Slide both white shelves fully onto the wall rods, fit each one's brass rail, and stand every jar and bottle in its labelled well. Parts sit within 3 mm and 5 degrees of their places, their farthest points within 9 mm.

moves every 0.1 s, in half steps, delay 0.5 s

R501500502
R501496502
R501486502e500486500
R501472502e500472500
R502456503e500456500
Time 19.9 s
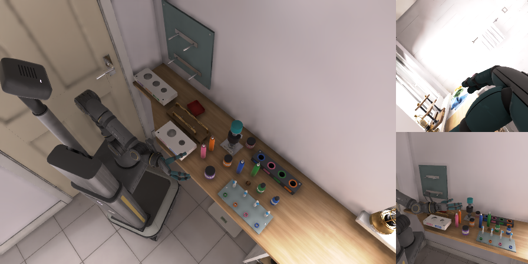C559 R487720344598493516516494401081t513490603i518589604m503590605e380707411

R502444503e497450500
R502434503e496448501
R501436502e497446500
R503440500e499446498
R503446500e502446499
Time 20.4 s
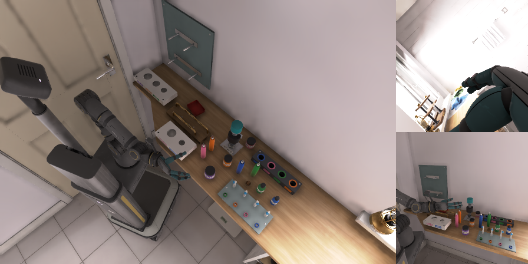C559 R487718344598493516516494401081t513490603i518589604m503590605e380705411

R503448500e502448499
R501448502e500448500
R501448502e500448500
R501448502e500448500
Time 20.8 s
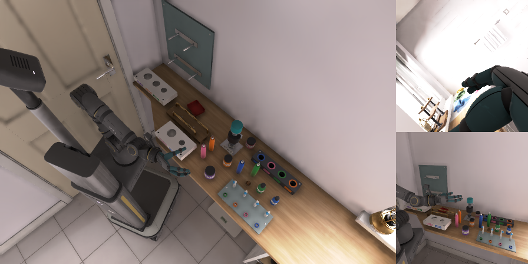C559 R487708344598493516516494401081t513490603i518589604m503590605e380697412

R501448502e500448500
R501448502e500448500
R501448502e500446500
R501450502e503446500
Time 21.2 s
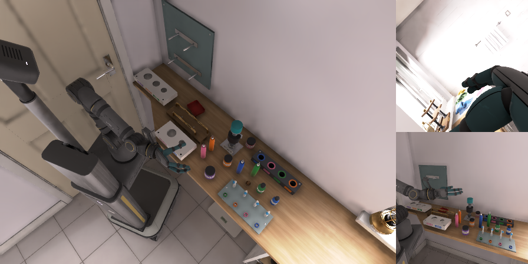C559 R488699344598493516516494401081t513490603i518589604m503590605e380688411

R501456502e506444501
R503466500e506452501
Re504470499
hold
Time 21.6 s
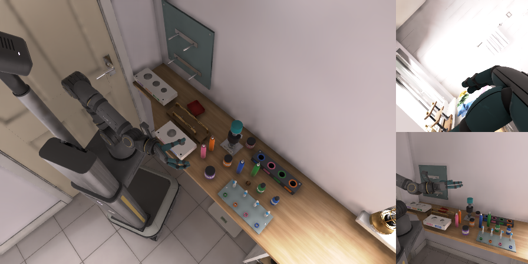C559 R487690344598493516516494401081t513490603i518589604m503590605e379679411

R502498503
hold
hold
hold
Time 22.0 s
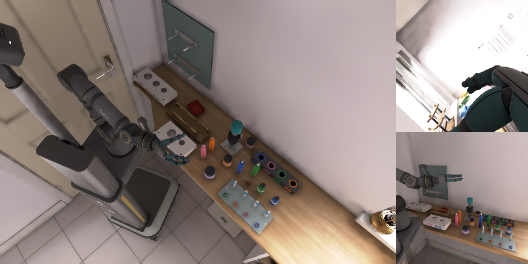C559 R487682344598493516516494401081t513490603i518589604m503590605e380670412

hold
R504500505502498499500
R511498512506496495500
R522498523513492488500
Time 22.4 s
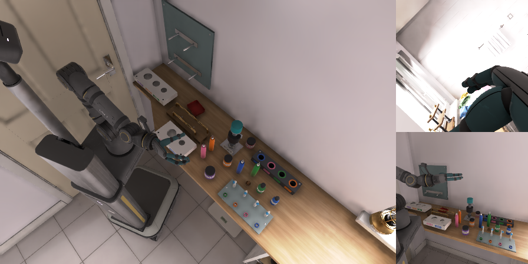C559 R487682344598493516516494401081t513490603i518589604m503590605e380668411

R536496538523486481500
R545496551531482475500
R550494565541476468500
R553496575550474463500
R553500583561474458500
R552510588570474456500
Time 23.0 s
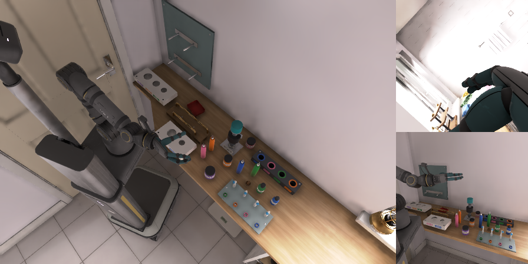C559 R489681346598489518518497402081t513490603i518589604m503590605e380668411

R545520591577476456500
R536534593582480457500
R521552593588484461500
R506570592591492465500
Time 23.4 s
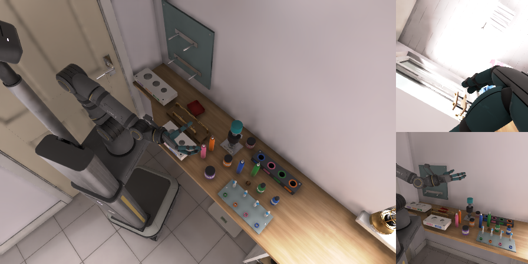C559 R496680356591468525531514406081t513490603i518589604m503590605e383666406

R486590589593498471500
R465608588589508479500
R442624587582516487500
R415634590574522496500
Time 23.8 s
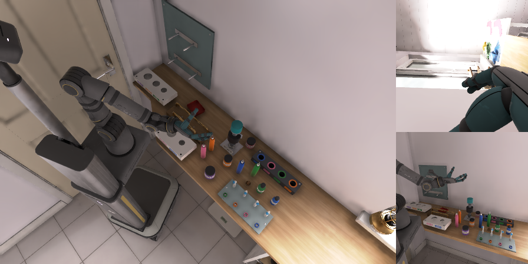C559 R503681370576437516550540424081t513490603i518589604m503590605e390663400

R387640600562524507500
R365646624547514520500
R357644654530492538500
R367640684515460551500
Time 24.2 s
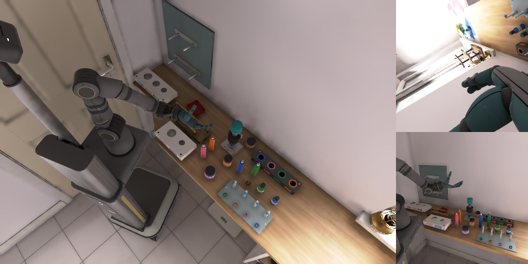C559 R502695384562424480562563454081t513490603i518589604m503590605e402662396

R380634709505430561500
R383630722497406564500e530534585
R367626721493394565500e508534586
R344618703488390561500e490532581
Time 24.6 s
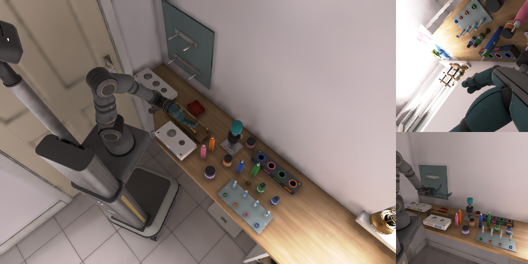C559 R485719400558439446557578474081t513490603i518589604m503590605e415663400

R324608676486394555500e480532574
R315594640484400549500e474530566
R316580608486410542500e471526556
R328566576486422535500e471522546
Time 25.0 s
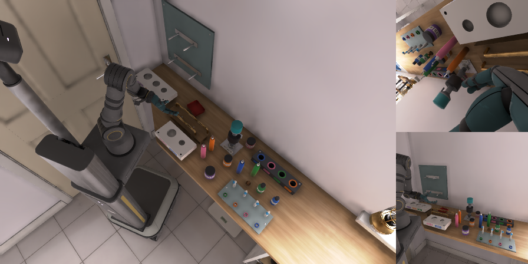C559 R465743434588465466535594494081t513490603i518589604m503590605e425668412

R350554553487434529500e473520537
R378540533489448523500
R411528521493462518500
R445516510495476511500
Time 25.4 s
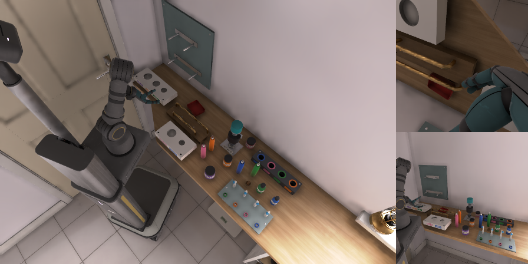C559 R437763467597496526504600498081t513490603i518589604m503590605e422674426

hold
hold
R501500502
hold
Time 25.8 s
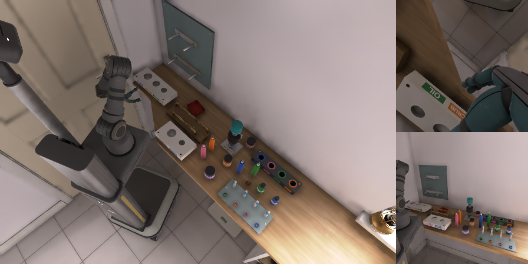C559 R410773478578516561489599489081t513490603i518589604m503590605e418678434

hold
hold
hold
R503498500
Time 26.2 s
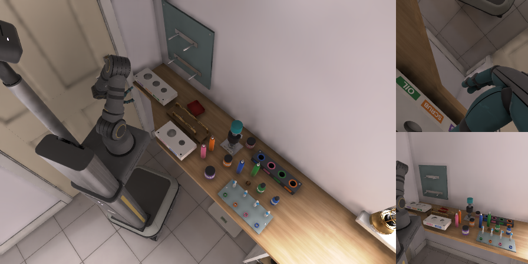C559 R402776480570520568485598486081t513490603i518589604m503590605e416679435

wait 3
R518520514t500503501i500497501m500497500
R534542530t500509501i500491501m500491500
R553570548498500501500t500512501i500489501m500488500
R561584557t500511500i500489500m500488500
R556580553t500507500i500497500m500498500
R545564541t500501500m500499500
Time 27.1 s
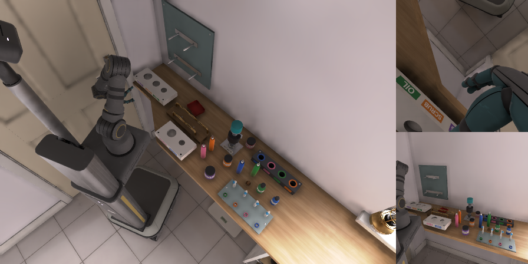C559 R402776480570520568485598486081t513490603i518589604m503590605e417679435

R528538524t500505500i500498500m500498500
Rt500515500i500490500m500494500
Rt500501500i500498500m500497500
Rt500496500
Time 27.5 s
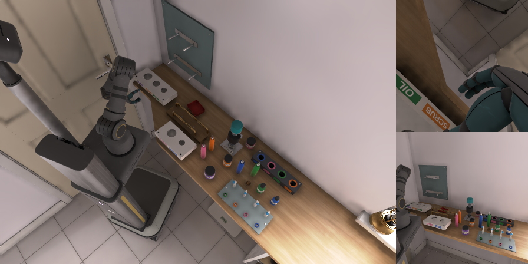C559 R411787488571521568485598485061t513502605i518576606m503577605e420686441

Rm500501500
R502498503
R512498513
R523498525
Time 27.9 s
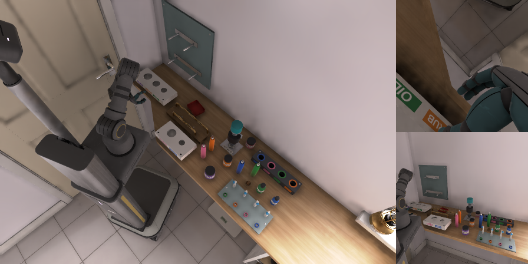C559 R415793492570521568485598485049t513511605i518571606m504574605e422693445

R535498534
R537496537
R538496539
R538496539t500502500i500499500m500497500
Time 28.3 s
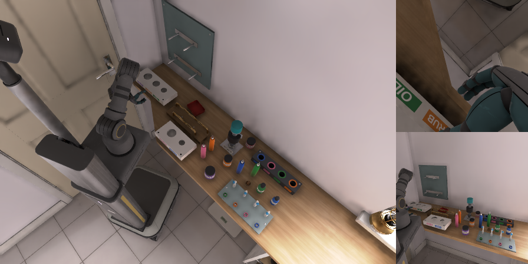C559 R415793492570521568485598485057t513505605i518574606m504574605e422693445

R536498536t500507500i500493500m500492500
R531498532t500511500i500489500m500488500
R521498522t500510500i500489500m500488500
Rt500510500i500488500m500488500
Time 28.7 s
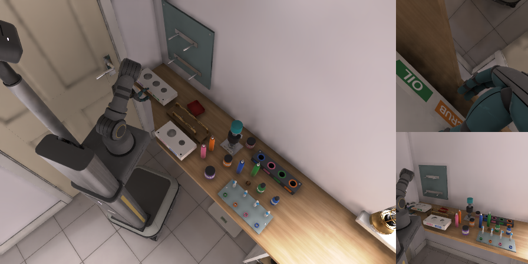C559 R420793498570521568485598485057t513505605i518574606m504574605e424693445

Rt500510500i500489500m500500499
Rt500500499i500497499m500498499
Rt501511497i500492497m500495498
Rt502521494i499484495m500490497
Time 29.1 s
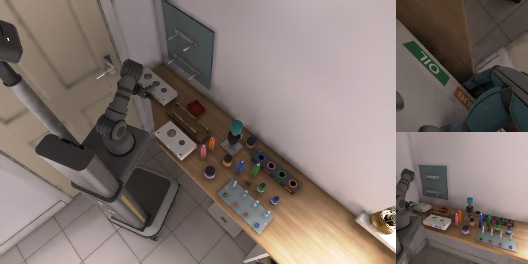C559 R426793504570521568485598485040t513512605i518566606m504565605e426693444

Rt503528490i499479493m500488496
Rt502527491
Rt503528491i499479494m501487497
hold
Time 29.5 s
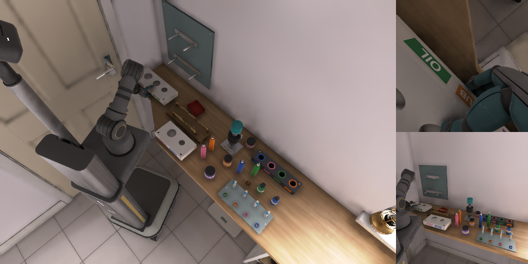C559 R427793505570521568485598485034t513516605i518562606m503563606e426694444

R499498498m500487496
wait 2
R500482500505500496500
R503466500510500493500
R508450497512500489500
R517442493512500489500
R534432482508500491500
R553426474506500495500
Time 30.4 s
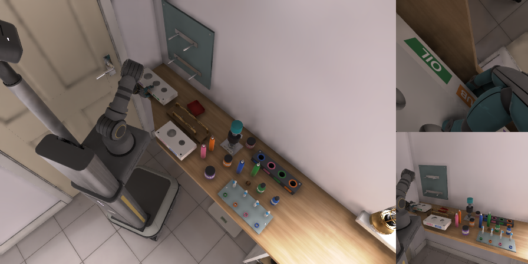C559 R427793504570521568485598485031t513518604i517561605m503561606e426694444

R572418462
R582418457
R587416456502500499500
R584420459
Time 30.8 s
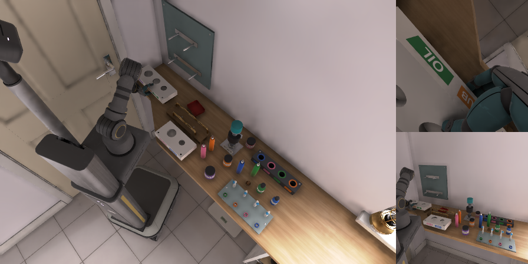C559 R428786504571514569490599490031t513518604i517561605m503561605e425690442

R568432465
R550448473
R529470486t502528490
R515486494
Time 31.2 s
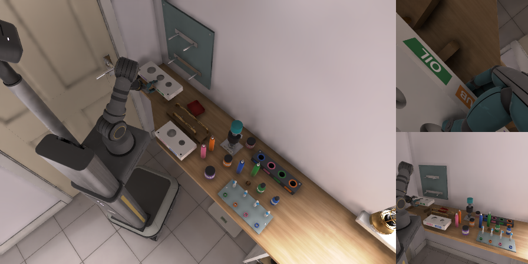C559 R438773499571511569492599492031t513518605i517561605m503561605e425678430

hold
hold
R500496500
hold
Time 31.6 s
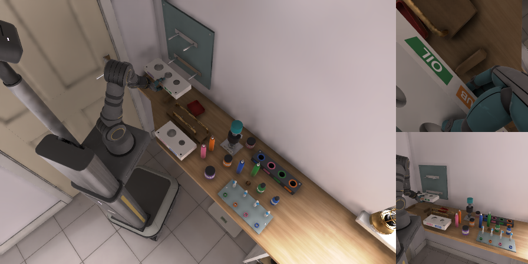C559 R450762492571511570492599492031t513518605i517561605m503561605e421669416

hold
hold
hold
R501498502
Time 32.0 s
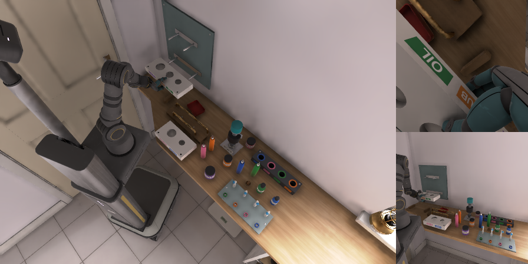C559 R452760492571511569492599492030t512518604i517561605m503561605e420668414

hold
hold
hold
R510500507500498503500
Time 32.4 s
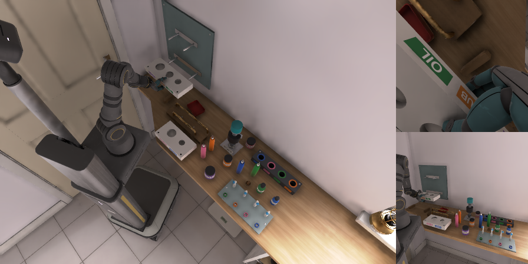C559 R452760492571511569492599492031t512518604i517561605m503561605e420668414

R518500514498498504500
R523500518
R522498516500500503500
R519498516
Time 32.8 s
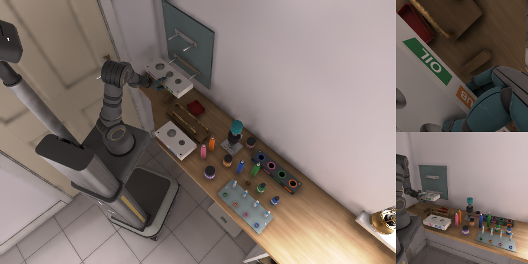C559 R452760492571511569492599492031t512518604i517561605m503561605e420668415

R517498517
hold
R509496506
hold
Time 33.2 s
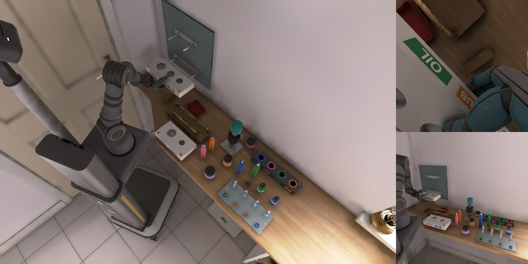C559 R454761494570513570490599491031t512518604i517561605m503561605e421668415

hold
hold
R509498506
R514498512t503529489i500479493
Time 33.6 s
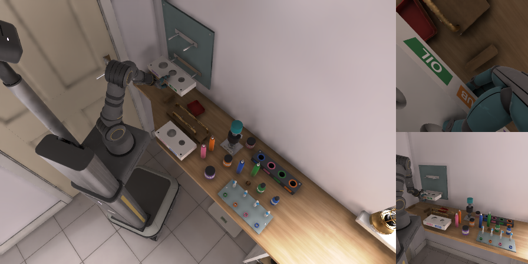C559 R456761496570514570489599491030t512518604i517561605m503561605e423669416

R518498514
R519498516
R518496514
R518496514
R519498516
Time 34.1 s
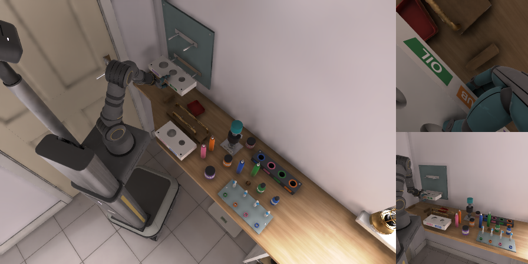C559 R457761496570514570489599491030t512518604i517561605m503561605e423669416

R522500516t503522494i500484496m501491498
R527500520t501508498i500494499m500497499
R532500524t500499500i500501500m500501500
R536502528500500497500i500501500m500501500
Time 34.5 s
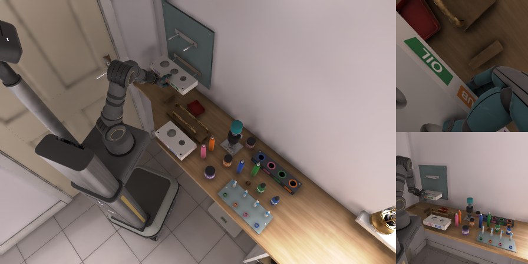C559 R459761498570514570489599491030t512518604i517561605m503561605e425670418

R533502528502500496500t501498500i500501500m500501500
R530502530504500495500t501497500i500502500m500502500e526522515
R534500532505502494500t501493500i500505500m500505500
R535500534505500494500i500507500
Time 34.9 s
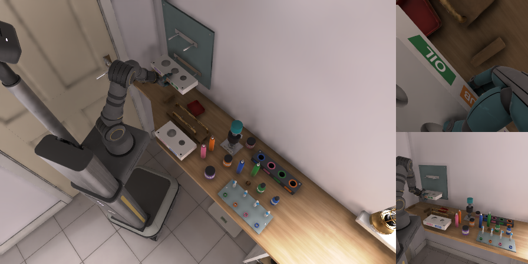C559 R460761500570514570489599491031t511518604i517561605m503562605e426671419

R535496534505500494500i500506500m501503500
R539496536i500505500
R542498541t501499501
R542496541i501501500
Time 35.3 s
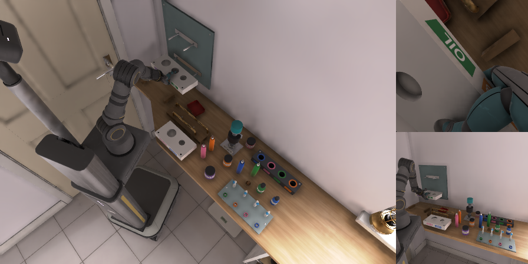C559 R466761505571512570491599492036t512516604i517564605m503564605e429674421

R540496540t501500501
R537494540t500502500i500501500m500499500
R533496538t500507499i500497500m500497499
R530496535t501513498i500492500m500496499
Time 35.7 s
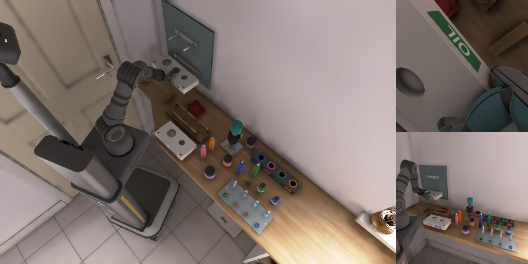C559 R468762508571508570494600495047t512510604i517571605m503568606e432677423

R529496533t501516498i500489500m500495499
R523496528t500507499i500495500m500498500
R517496523502502499500t500499500i500501500m500501500
Rt500494501i500504500
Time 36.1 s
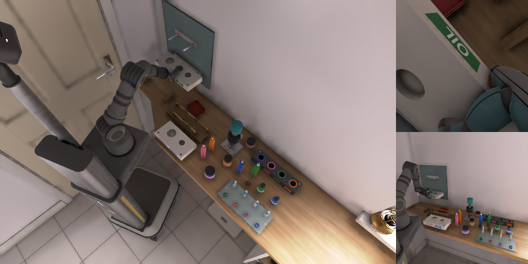C559 R473762512571508570495600495048t513509605i518572605m504568606e434680425

Rt500494501i500504500m500502500
Rt500495501i500504500m500502500
R514496519i500502500
R500496507t500501500i500499500m500499500
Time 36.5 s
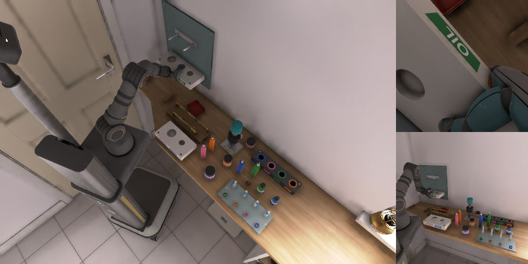C559 R476762514570508571494600495029t513523603i518564605m504563605e435681427

R484496492t500503499m500499500
R460496470t500502499i500499500m500501500
R438496446t500499500i500501500m500502500
R424496427t500497500i500503500m500503500
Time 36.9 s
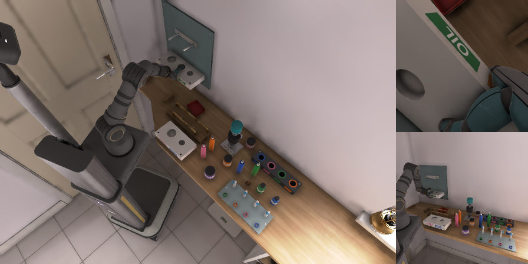C559 R476762514570508571494600494039t513516604i518569605m504566605e435682427

R424498424t500489501i500508500m500508501
R432488434t500489501i500506500
R444474447t500492500i500502500m500505500
R464460464
